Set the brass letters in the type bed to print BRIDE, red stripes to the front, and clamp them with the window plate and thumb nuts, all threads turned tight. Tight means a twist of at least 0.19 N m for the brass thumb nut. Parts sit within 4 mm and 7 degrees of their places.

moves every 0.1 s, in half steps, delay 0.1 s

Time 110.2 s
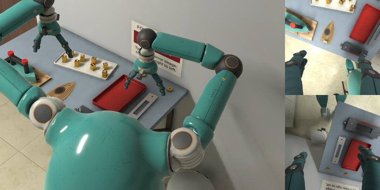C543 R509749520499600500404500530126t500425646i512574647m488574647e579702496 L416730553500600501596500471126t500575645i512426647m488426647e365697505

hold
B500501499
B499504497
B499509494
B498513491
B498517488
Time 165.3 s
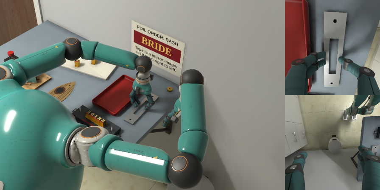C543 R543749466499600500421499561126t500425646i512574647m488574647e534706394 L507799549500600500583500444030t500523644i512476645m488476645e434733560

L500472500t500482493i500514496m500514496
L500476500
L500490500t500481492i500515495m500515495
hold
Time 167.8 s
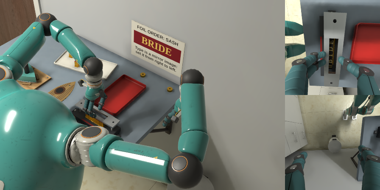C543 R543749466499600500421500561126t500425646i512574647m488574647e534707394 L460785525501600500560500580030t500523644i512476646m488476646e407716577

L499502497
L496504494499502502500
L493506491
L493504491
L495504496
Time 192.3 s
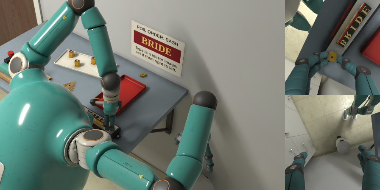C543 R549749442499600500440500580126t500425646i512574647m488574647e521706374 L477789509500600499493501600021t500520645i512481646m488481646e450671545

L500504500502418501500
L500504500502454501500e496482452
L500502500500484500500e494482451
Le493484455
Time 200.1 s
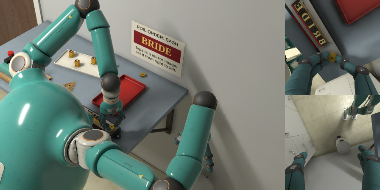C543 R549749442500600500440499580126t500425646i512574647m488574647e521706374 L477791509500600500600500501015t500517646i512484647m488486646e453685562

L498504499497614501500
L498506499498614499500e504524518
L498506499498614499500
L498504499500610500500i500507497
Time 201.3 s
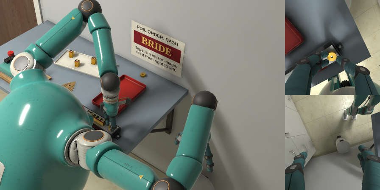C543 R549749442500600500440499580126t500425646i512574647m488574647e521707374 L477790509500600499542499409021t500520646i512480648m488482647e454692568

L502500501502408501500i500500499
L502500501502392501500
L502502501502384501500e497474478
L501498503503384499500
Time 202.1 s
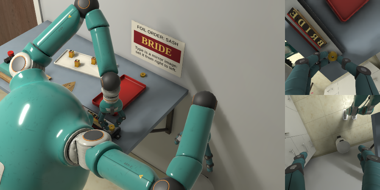C543 R549749442500600500440500580126t500425646i512574647m488574647e521706374 L477789509500600499592500538022t500520646i512480647m488481647e452681558

L500500500502382501500
L500500500502382501500
L501500503502382501500
L499502502500386500500
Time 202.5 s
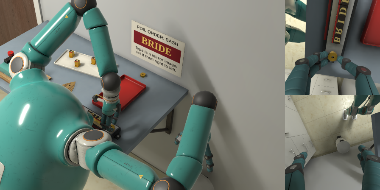C543 R549749442500600500440500580126t500425646i512574647m488574647e521707374 L477789509500600500529500596022t500520646i512480647m488481647e451674549

L500504500501400498500
L500504500502418501500t500495500i500504500m500505500
L500506500502440501500i500505500m500506500
L500508500500460500500t500494500i500505500m500506500e501488458
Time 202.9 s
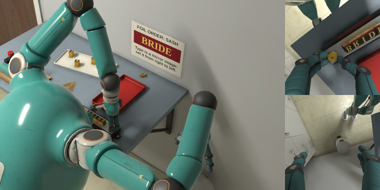C543 R549749442500600500440500580126t500425646i512574647m488574647e521707374 L477790509500600500457500590017t500518646i512483647m488485647e450669539

L500506500500480500500t500500499i500501500m500506500e501492468
L500506500500496500500t500496499i500502500m500502499
L498508499t500493497i500504498m500504497
L498506499m500503498
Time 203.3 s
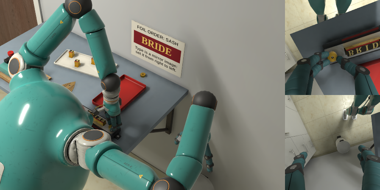C543 R549749442499600500440500580126t500425646i512574647m488574647e521706374 L477790509500600500449500586016t500518646i512484647m488487647e450668535

Lt500493498
Li500505499m500504499
L501506498500504500500
L500506500498516499500
L498506499498530499500
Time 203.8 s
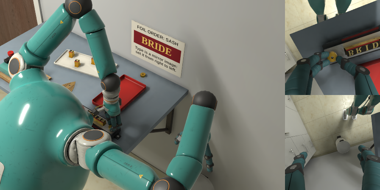C543 R549749442500600500440500580126t500425646i512574647m488574647e521706374 L477791509500600500450500587015t500517645i512484646m488487646e450668536

L498506499499552502500
L499504497499574502500
L499506497497594501500
L498506499498608499500e513538564
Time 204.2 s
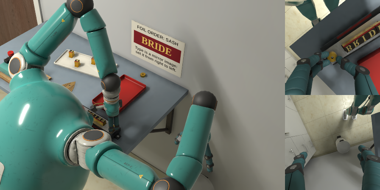C543 R549749442499600500440499580126t500425646i512574647m488574647e521706374 L477791509500600500501500600015t500517645i512484647m488487646e451671543

L498506499498612499500e513546571
L498506499498614499500
L498506499500614500500
L498506499500614500500
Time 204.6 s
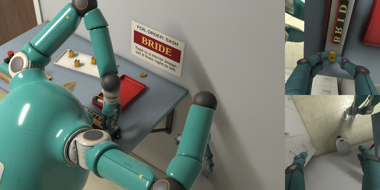C543 R549749442499600500440499580126t500425646i512574647m488574647e521706374 L477791509500600499566500575015t500517645i512483647m488487646e453679556

L498506499499614502500
L498506499497614501500e506532530
L497506501498614499500
L497504501498614499500
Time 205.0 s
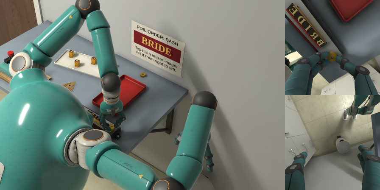C543 R549749442499600500439499580126t500425646i512574647m488574647e521707374 L477791509500600499600500502015t500517645i512483647m488487646e453686562

L498504499500614500500e507530522
L498506499500614500500e507526515
L498506499498614499500
L500504500497612501500e503522516
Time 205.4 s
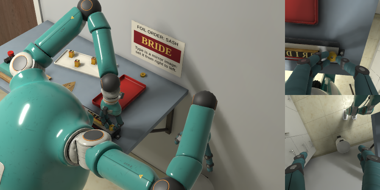C543 R549749442500600500440500580126t500425646i512574647m488574647e521707374 L477791509500600500569500427014t500516645i512483647m488487647e454691566

L500504500498596499500
L500504500500572500500t500496499i500505498m500502499
L500502500500540500500t500499500i500502500m500501500
L500498500500512500500t500501500i500499500m500499500
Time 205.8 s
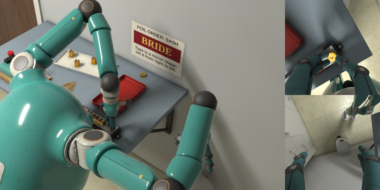C543 R549749442500600500440500580126t500425646i512574647m488574647e521707374 L476791509500600500515500401015t500516645i512483647m488486647e454693568

L500496500500492500500t500503500i500498500m500498500
L503496499500476500500t500503500i500498500m500498500
L502496501500452500500m500498500
L502496501500430500500m500497500e495480492
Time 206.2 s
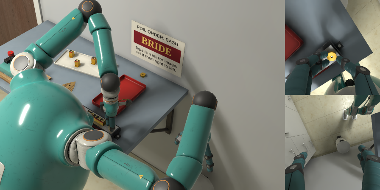C543 R549749442500600500440499580126t500425646i512574647m488574647e521707374 L477790509500600500532500405020t500519645i512480647m488484647e454692568

L502498501502408501500i500501500m500497500
L502500501502392501500
L500502500502384501500
L501500503503382499500e496472477
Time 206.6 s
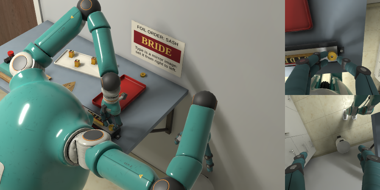C543 R549749442499600500440500580126t500425646i512574647m488574647e521706374 L477790509500600500589500454021t500520645i512481647m488481647e453688565

L501500503503384499500
L500500500502382501500e495468473
L500500500500382500500
L501500503500384500500
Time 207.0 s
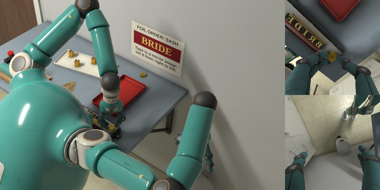C543 R549749442500600500440499580126t500425646i512574647m488574647e521706374 L477789509500600500592500540021t500520645i512481647m488481647e452681558

L499502502502384501500e495468462
L500500500502382501500
L500500500502382501500
L500500500500386500500
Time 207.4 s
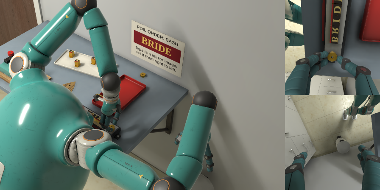C543 R549749442499600500440500580126t500425646i512574647m488574647e521706374 L477789509500600500539500592021t500520645i512481647m488481647e451674550

L501502503500398500500
L499504502502416501500t500496500i500505500m500505500
L500508500502440501500t500495500i500506500
L500508500500462500500t500495500i500506500m500506500
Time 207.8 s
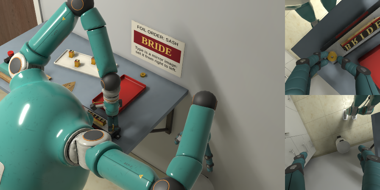C543 R549749442500600500440500580126t500425646i512574647m488574647e521706374 L477790509500600500470500595018t500518645i512483647m488483647e450670541

L500506500500480500500t500501500i500501500m500506500
L500508500t500497499i500503499m500502499
Lt500493498i500506498m500503498
Lt500492498i500505498
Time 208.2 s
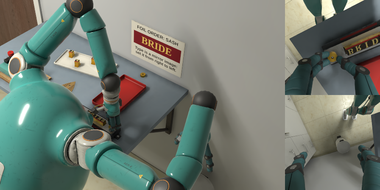C543 R549749442500600500440500580126t500425646i512574647m488574647e521706374 L477791509500600500457500590015t500517646i512485647m488486647e450669539

Lt500493498
Lm500503499
L500506500500506500500
L500506500500516500500
L500506500498530499500
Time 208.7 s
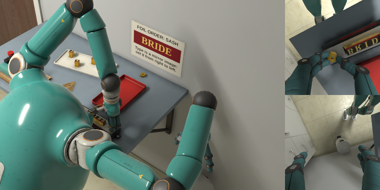C543 R549749442500600500440500580126t500425646i512574647m488574647e521706374 L477791509500600500461500592015t500517645i512484647m488486647e450670539

L500506500498554499500
L500506500497576501500
L500506500499592502500
L500506500500606500500
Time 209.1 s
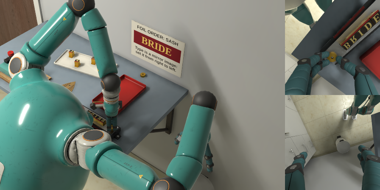C543 R549749442500600500440499580126t500425646i512574647m488574647e521706374 L477791509500600500520500598015t500517645i512484647m488486647e451673547

L501506498498612499500
L500506500498614499500
L498506499498614499500
L498506499500614500500e509534533
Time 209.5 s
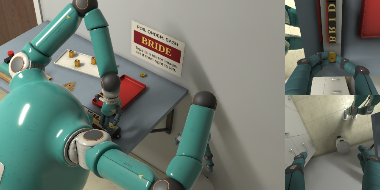C543 R549749442500600500440499580126t500425646i512574647m488574647e521706374 L477791509500600500580500560015t500517645i512484647m488486647e453680556

L498506499499614502500e509532527
L498506499497614501500
L498506499498614499500e506530525
L498506499498612499500
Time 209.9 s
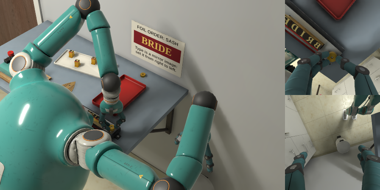C543 R549749442499600500440500580126t500425646i512574647m488574647e521706374 L477791509500600500598500482015t500517645i512484647m488486647e454686562

L498506499500612500500e508530520
L498506499500614500500e506526517
L498506499498614499500
L498506499497610501500e504526518
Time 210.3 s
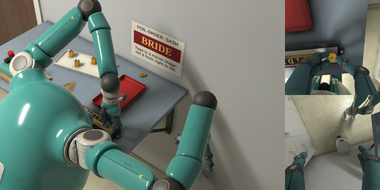C543 R549749442499600500440500580126t500425646i512574647m488574647e521707374 L477791509500600500553500415015t500516645i512483647m488485647e454691566

L500506500497594501500i500508498m500504499
L500506500500574500500t500496499i500506499m500503499
L500502500500540500500t500499500i500502500m500501500
L500498500500510500500t500501500i500499500m500499500
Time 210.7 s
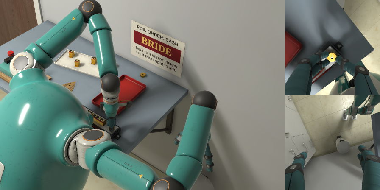C543 R549749442500600500440500580126t500425646i512574647m488574647e521706374 L477791509500600500505500400015t500516645i512483647m488485647e454694568

L500498500500490500500t500502500i500498500m500498500
L501496498500476500500t500503500i500498500m500497500e498490493
L500496500500454500500
L502496501500430500500t500501500
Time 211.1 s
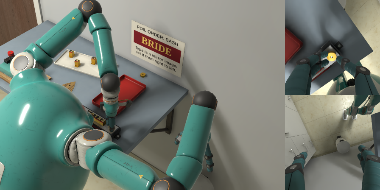C543 R549749442499600500439499580126t500425646i512574647m488574647e521707374 L477790509500600500524500403021t500519645i512481647m488482647e454692568

L502498501500408500500m500499500e496480488
L502500501502392501500i500500499
L502500501502384501500t500501500
L501502503502382501500e496472475
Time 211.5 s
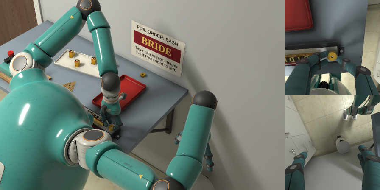C543 R549749442499600500440499580126t500425646i512574647m488574647e521706374 L477790509500600499590500457022t500520645i512481647m488481647e453688564

L501502503502382501500
L502500501502384501500
L500500500502384501500
L500500500502382501500e495468466
